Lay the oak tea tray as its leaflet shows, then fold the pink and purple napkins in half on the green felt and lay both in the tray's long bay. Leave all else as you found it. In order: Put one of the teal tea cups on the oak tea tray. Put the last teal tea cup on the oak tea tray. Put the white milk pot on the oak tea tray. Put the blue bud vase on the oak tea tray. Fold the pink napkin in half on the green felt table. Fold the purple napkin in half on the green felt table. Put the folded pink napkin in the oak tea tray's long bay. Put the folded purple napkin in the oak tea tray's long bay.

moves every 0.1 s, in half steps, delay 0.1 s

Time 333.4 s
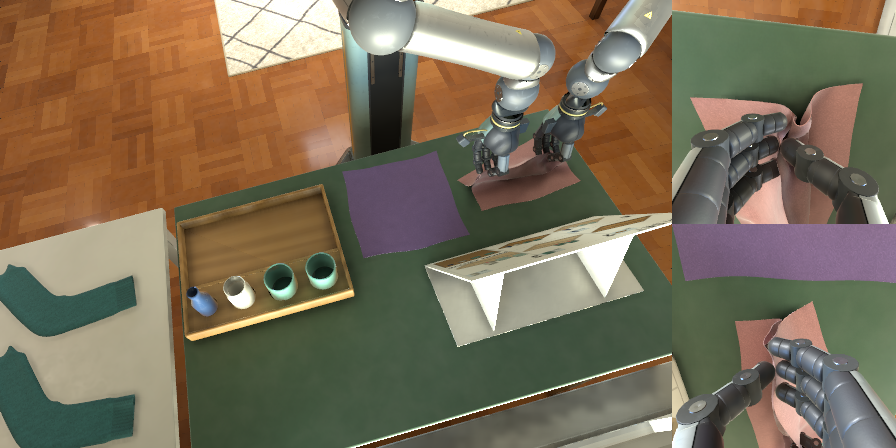C560 R572710407500600500473500596000t500483644i523497645m500501647r477498645e508603398 L614722422501600497527497404000t500506642i523493645m500489646r477494645e656603462

L509458493504500502500
L512458492
L511464494503500499500
L509470493503500499500t500497499
L503482497
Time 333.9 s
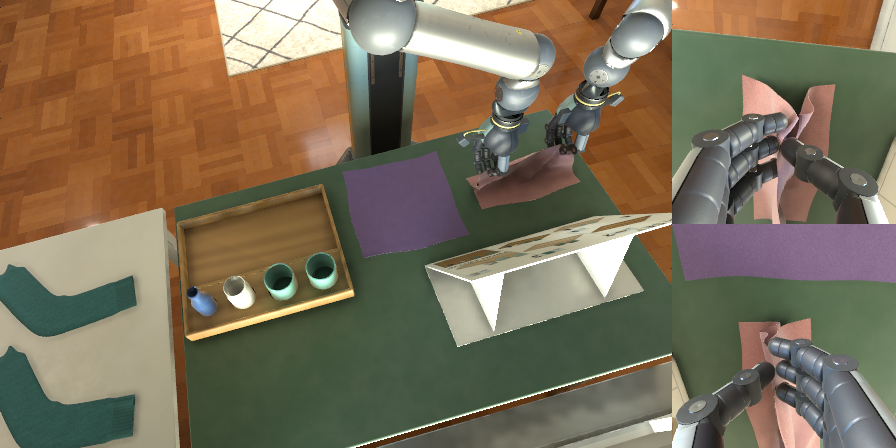C560 R573710407500600500473500596000t500483644i523497645m500501647r477498645e508603398 L617712420500600500527500404000t500506642i523493645m500489646r477494645e658597464

hold
Lr500501500
hold
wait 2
R501480492 L501480492
R504458480 L506458481m500506498
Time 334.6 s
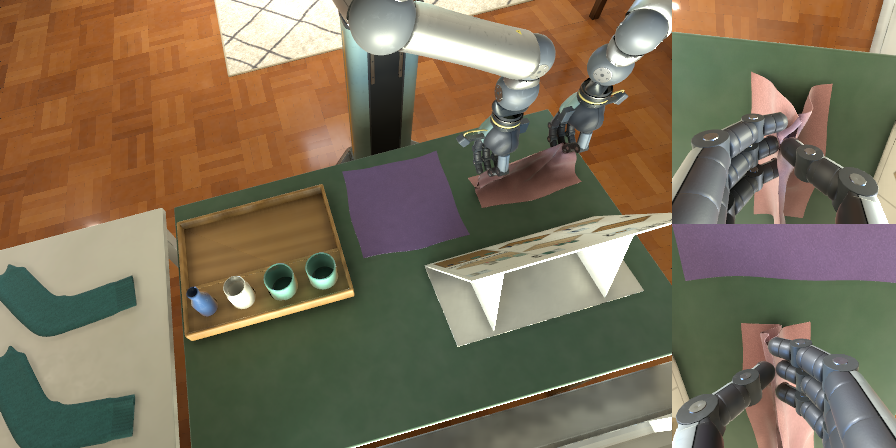C560 R572710407500600500473500596000t500483644i523497645m500501647r477498645e508603398 L617711420500600500527500404000t500506642i523493645m500489646r477494645e659596464

R506442472 L507442473i500501500e499468493
R506440470 L506438470e499464493
R504460480 L504456480t500496499e497476492
R499488497 L501484498
R492522523 L495520522
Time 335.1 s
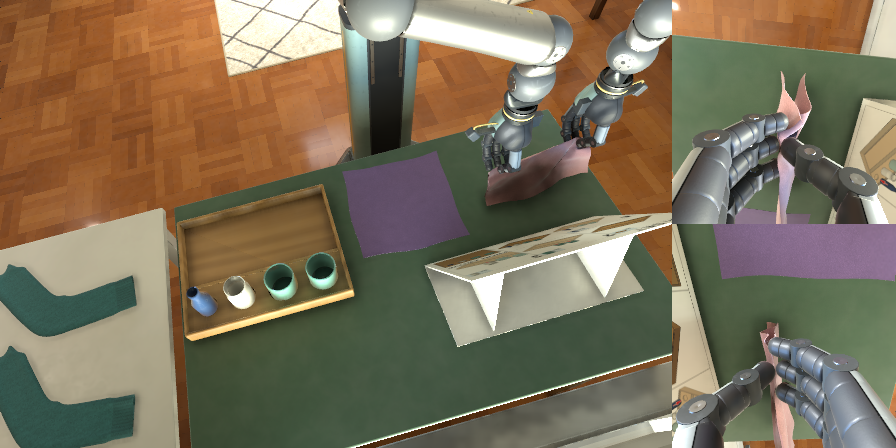C560 R574698401500600500473500596000t500483644i523497645m500501647r477498645e508595397 L620698413500600500527500404000t500506642i523494645m500489646r477494645e659589463

R485548544 L488548543r500501500
R482554557 L484556558i500501500
R480548561 L480548561m500507498
R479546565 L479544563
R479546565 L481544564
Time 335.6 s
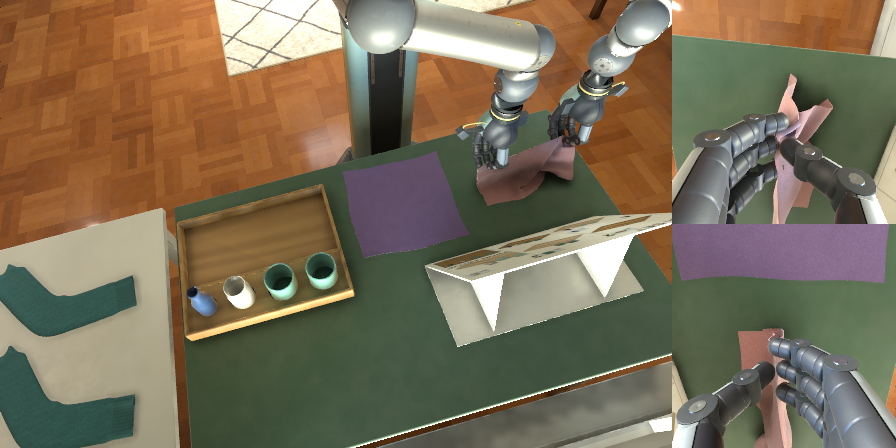C560 R571709412500600500473500596000t500483644i523497645m500501647r477498645e508603398 L617709424500600500527500404000t500506643i523495645m500488647r477495645e660595467

R479548563 L480548566t500496498r500501500
R483548560 L482548562e501528513
R482546557 L482546557e500526511
R481542555 L483542554e501526513
R485532546 L485534546t500495498e502530520
